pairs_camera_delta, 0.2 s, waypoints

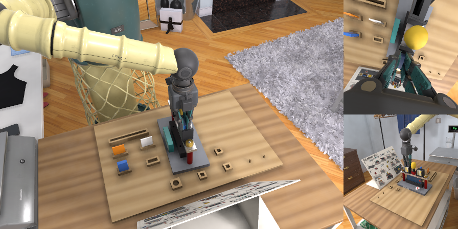R 38 21 921, 3 69 73, 96 -21 15, 11. Base. Camera 894, -4 -69 -73

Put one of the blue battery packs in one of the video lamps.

position x=+0 y=+3 z=+3 grip=-11 | base forward=+0 left=+0 turn_left=+0.0
